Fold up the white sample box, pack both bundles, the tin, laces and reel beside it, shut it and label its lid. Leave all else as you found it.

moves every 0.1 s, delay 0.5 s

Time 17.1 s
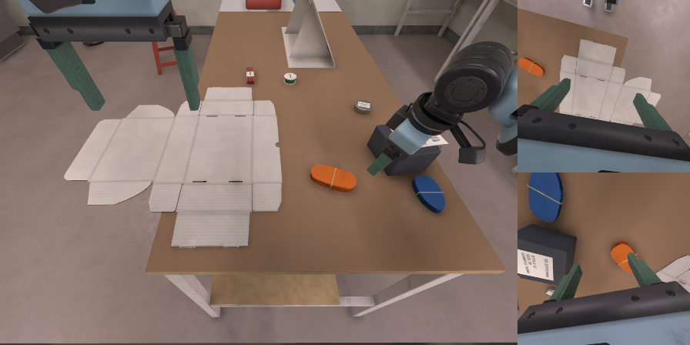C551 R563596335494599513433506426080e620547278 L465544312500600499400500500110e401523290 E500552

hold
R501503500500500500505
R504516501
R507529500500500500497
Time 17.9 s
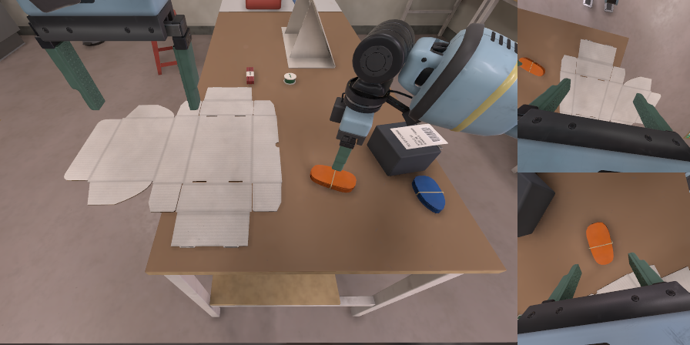C551 R547596338500600500462500408085e606548288 L466544312500600499400500500110e401523290 E500552

R500521500
R500516500
R500509500
hold
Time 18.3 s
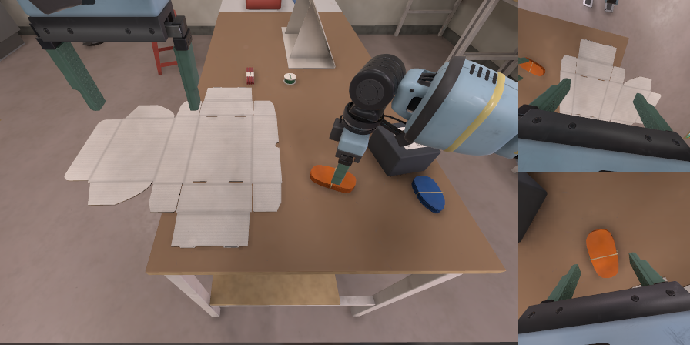C551 R550611338500600500462500407085e607554286 L465544312500600499400500500110e401523290 E500552

hold
hold
R500500500500500500460
R500500500500500500460
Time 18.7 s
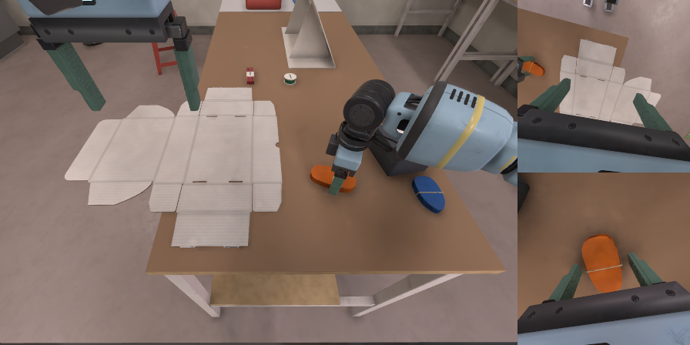C551 R550619338500600500462500407082e607557286 L465544312500600499400500500110e401523290 E500552

R500500500500500500460
R500500500499500500460
R500500500500500499490
R500500500500500499490
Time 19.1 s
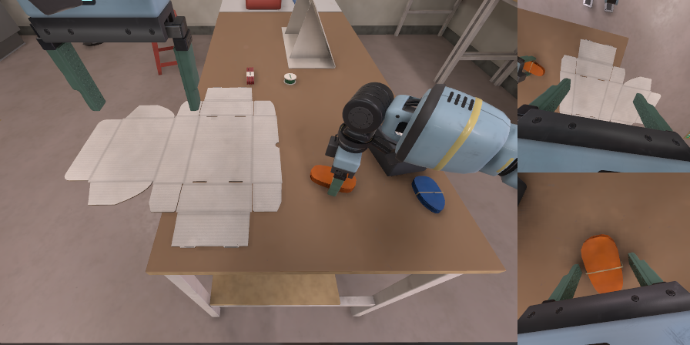C551 R550620338500600501462500407065e607557286 L465544312500600499400500500110e401523290 E500552

R500486499500500500490
R502462498500500500490
R511453491500498500490
R526465478500494500500e530481482
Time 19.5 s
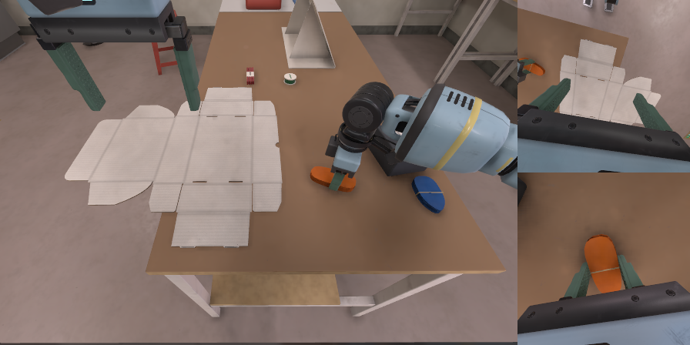C551 R550619338500600500462500407046e606557286 L465544312500600499400500500110e401523290 E500552

R538483467500491500500e540488471
R545495463499489500500e544493462
R547502461499489500500
R547503460499489500500
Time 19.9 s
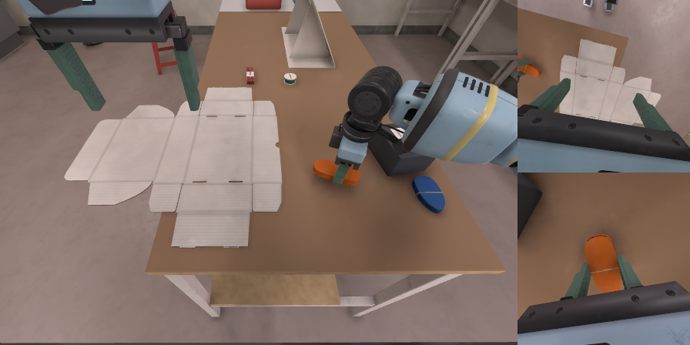C551 R552607336500600501463501407046e610552285 L466544312500600499400500500110e401523290 E500552

R546504460499489500500
R546503460500489500500
R543508463500490499500
R536516470500491499500
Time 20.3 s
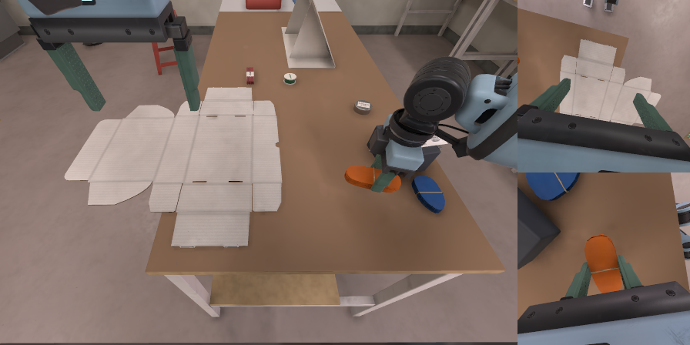C551 R572603319500600501480501402046e627548270 L465544312500600499400500500110e401523290 E500552

R524524480499494500500
R511528492
R503527499
R500522500
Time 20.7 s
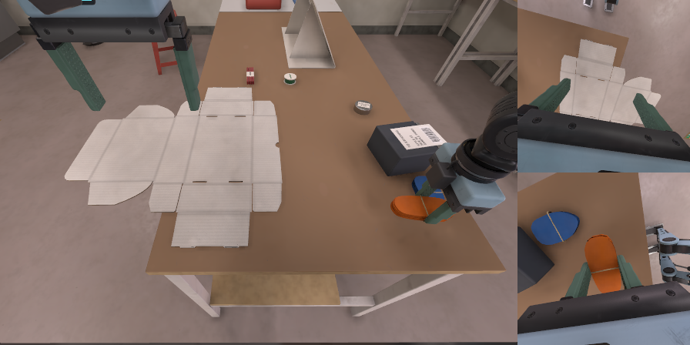C551 R591606303500600501495501400046e641546247 L465544312500600499400500500110e401523290 E500552

R500513500
R500505500
hold
hold
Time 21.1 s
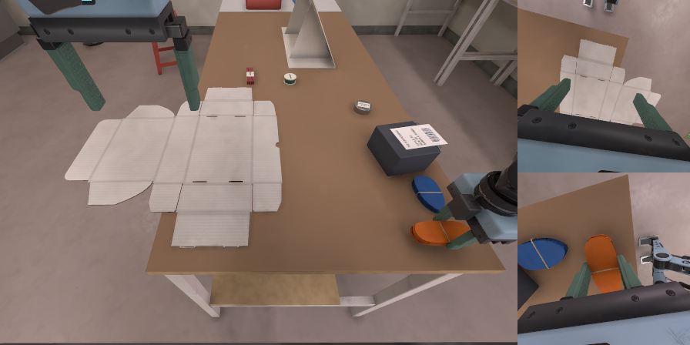C551 R595616299500600500499500400046e643547240 L465544312500600499400500500110e401523290 E500552

R500501500500500500534 L500500500500500500460
L500500500500500500460
R500500500 L500500500500500500460
L500500500500500500460
L500500500500500500460
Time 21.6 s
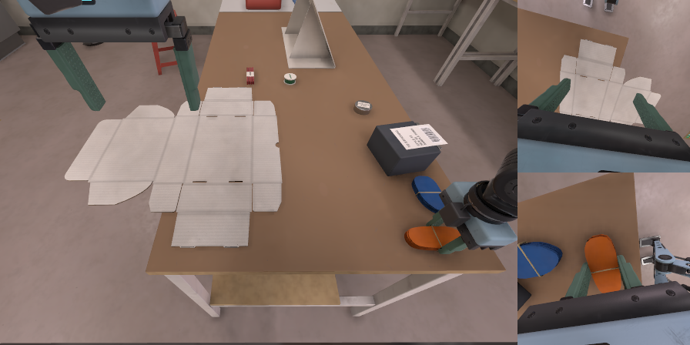C551 R595619299500600500499500400046e643548240 L465544312500600499400500500110e401523290 E500552

L500500500500500500460
L500500500500500500460
L500500500500500500468
hold
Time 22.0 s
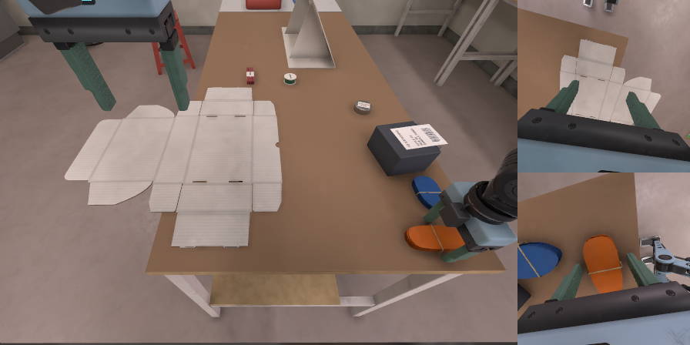C551 R596619299500600500499500400080e643548240 L465544312500600499400500500069e401523290 E500552

hold
R500493500
R500481500
R497465501 L499503500500497500500
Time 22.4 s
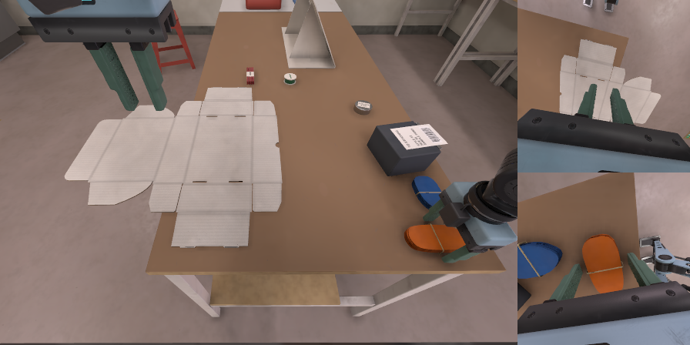C551 R595619299500600500499500400080e643548240 L465544312500600499400500500004e401523290 E500552

R493451503e500487503 L497510499500492500500e492496494
R479454509500501502500 L493521499500484500500e484491489
R458474518501502505500 L489532498500474500500e478489484
R444492525501503507500 L487541498500467500500e477498485
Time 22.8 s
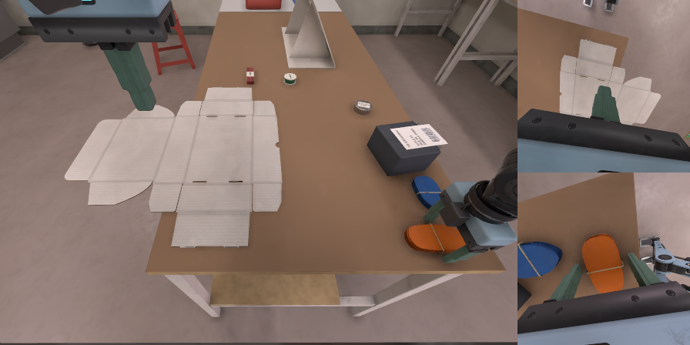C551 R595616299500600500499500400080e643547240 L465544312500600499400500500000e401523290 E500552

R439499528500504508500 L486543498500465499500e480507488
R439499528501504508500 L486543498501465499500
R440500527501504507500 L486543498501465500500
R440501527501504507500 L486543497500465500500
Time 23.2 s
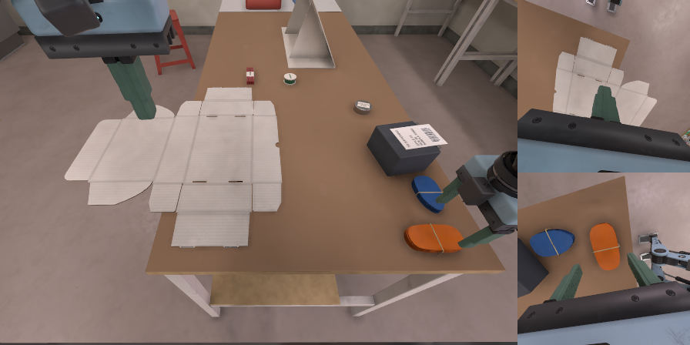C551 R589599302498600501498501400080e641544247 L464551312499600499402499482000e395521286 E500552

R440501527501504508500e464506538 L487542498500465499500
R440501527501504508500e462505535 L487544498500465499500
R440500527502504508500e460506532 L486547498500465500500
R440501527502503508500e457507529 L486547499500469500500
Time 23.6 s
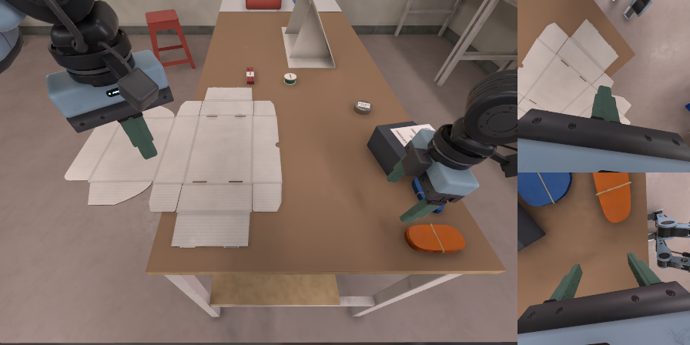C551 R563598314487599502492501400080e629548267 L458570311500600500424500435000e387526282 E500552

R440501528502503507500 L487545500501476500500
R440501528501504507500 L489544502501484500500
R441501527501504508500 L490543503500492500500
R441501528502504508500 L493533503
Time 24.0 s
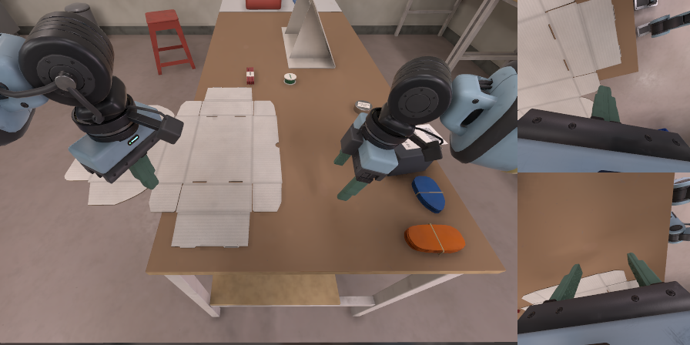C551 R534599327475597505485501401080e612551283 L451591309500600499473499404000e381534278 E500552

R441501528502504508500e448502514 L497515502
R444506526502504507500
R452515523502503506500
R466527517501502504500
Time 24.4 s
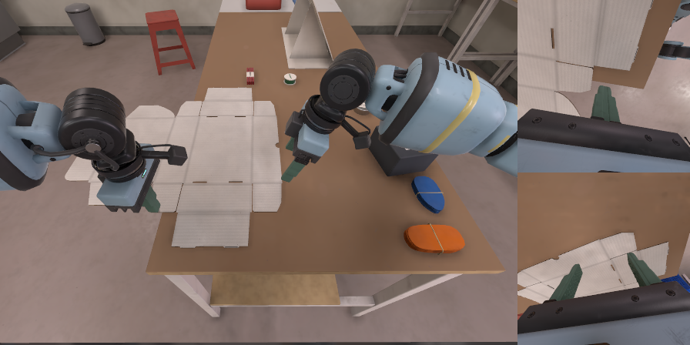C551 R511599338467594507481500402080e592554294 L446609310500600500498500400000e379544276 E500552

R483537510501502502500
R496533504
R501517501
L500500500
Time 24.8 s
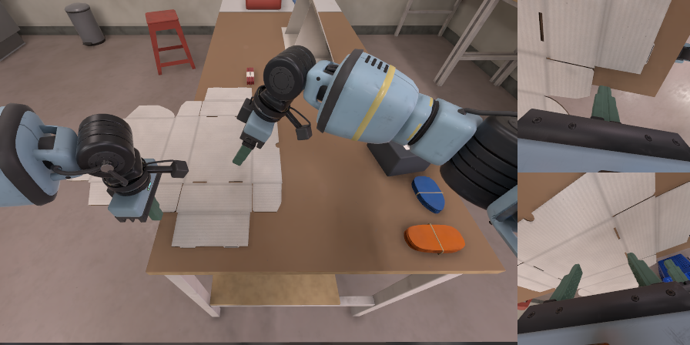C551 R483602350457589511475500403080e569557298 L445615311500600500499500400000e379546276 E500552

hold
hold
hold
hold
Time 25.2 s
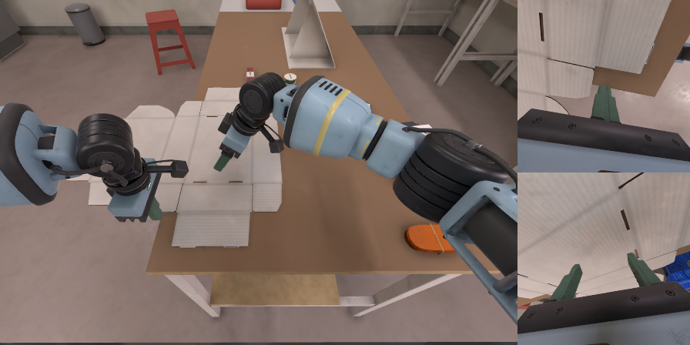C551 R478614352455589512473500404080e563563297 L445615310500600500499500400000e378545276 E500552

R501501500
hold
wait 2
R501507498 L504507500500499499500
R502513495500500501500 L507514499
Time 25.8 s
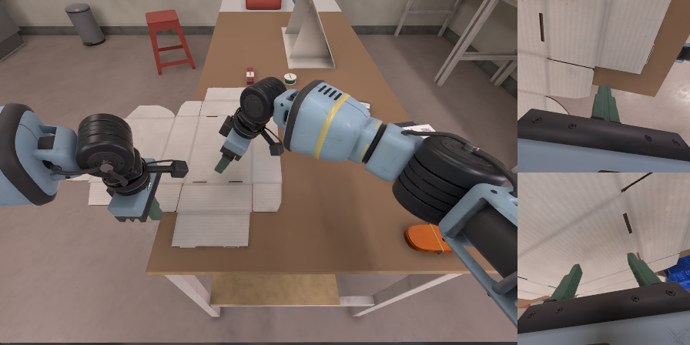C551 R479614352455589512473500404080e563563297 L445615311500600500499500400000e378546276 E500552

R501516496 L505515499
R500513498 L501512500
R499508499 L500507501
hold
hold
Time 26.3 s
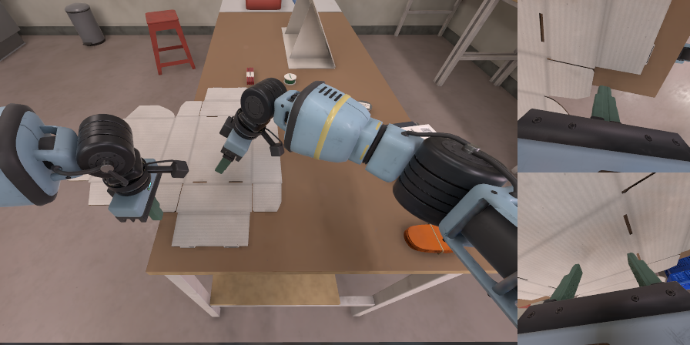C551 R479617351455588512473500404080e565565296 L447618310501600500500500400000e379547277 E500552

R499506500 L500500502
R499508500e498500501 L500500504
R499509500 L500500506
R499509500500499499500 L500500507
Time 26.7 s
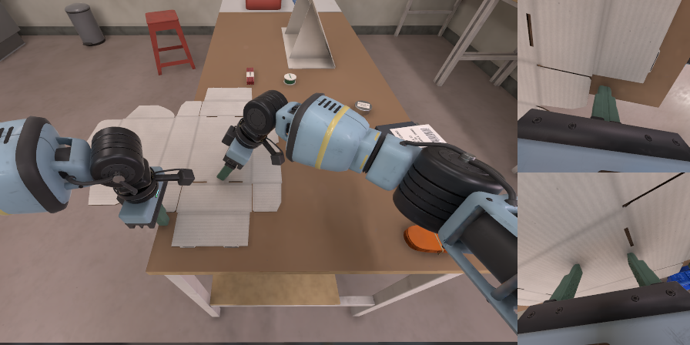C551 R479620351454588513473500404079e565567296 L447621311500600500500500400000e380549277 E500552

L500500509
L500500508
L499497506
L499493504
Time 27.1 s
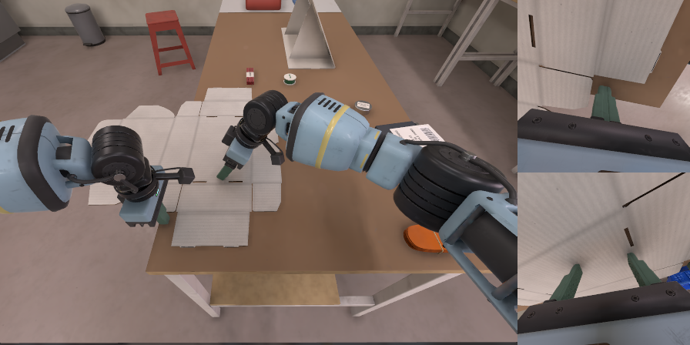C551 R479620351454588513473500404079e565566297 L447621312500600500500500400000e380549278 E500552

L499487504
L499483506
L499479510
L499477515
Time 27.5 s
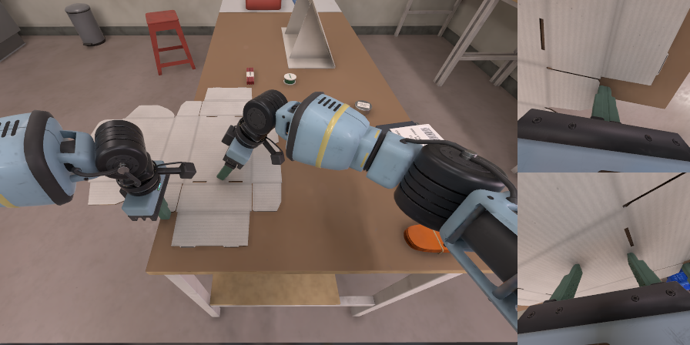C551 R479620351454588513473500404079e564565297 L447620314500600499500499400000e381549279 E500552

L500476523
L500477530502500500500
L500482535505500500500
L500491538509500500500e508493507
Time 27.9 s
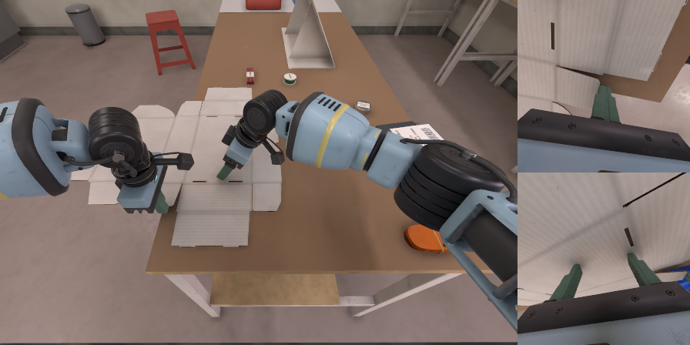C551 R479620352454588513473500404079e564565297 L447612317500600499500499400000e381546279 E500552

L500501540511500500500e509497507
L500511539511500500500
L500521535511500500500
L500528530511500500500
